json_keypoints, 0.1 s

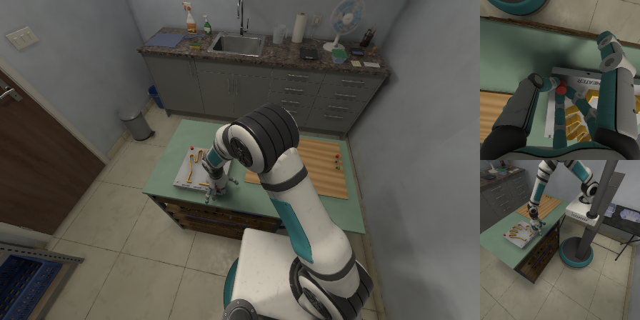R 392 388 884, 5 1 -100, 69 72 4, 10, tips 0 -14 146, 88 -29 146, 7 12 146, -7 9 145, -88 -28 146. Base. Head 12 54. Camera 13 204 1699, 57 11 -81, 20 -98 0
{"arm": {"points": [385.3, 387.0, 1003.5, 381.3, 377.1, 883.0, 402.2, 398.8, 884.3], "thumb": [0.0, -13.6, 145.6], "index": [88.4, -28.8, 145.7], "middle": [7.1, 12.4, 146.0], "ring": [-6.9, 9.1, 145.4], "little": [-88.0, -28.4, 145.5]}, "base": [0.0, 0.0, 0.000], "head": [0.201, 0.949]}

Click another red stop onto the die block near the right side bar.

{"arm": {"points": [385.4, 386.8, 1001.4, 384.7, 380.3, 881.1, 399.0, 395.1, 882.0], "thumb": [0.0, -0.6, 137.6], "index": [88.2, -28.8, 145.8], "middle": [1.1, 1.4, 139.0], "ring": [0.1, 0.1, 139.4], "little": [-89.1, -28.4, 145.5]}}
